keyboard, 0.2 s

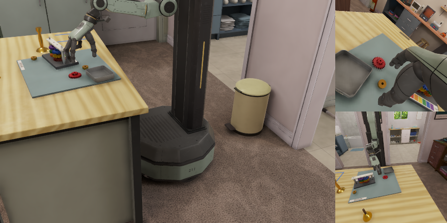R -395 602 1481, 4 100 -6, -79 0 -61, 96, tips 19 0 149, 30 114 151, 8 117 150, -14 49 79. Base. Camera 1418, 1 52 85, 100 -2 0

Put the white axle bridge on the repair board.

> a8 r21 w5 x16 thumb 0 7 0 index -1 -4 0 middle 0 -7 0
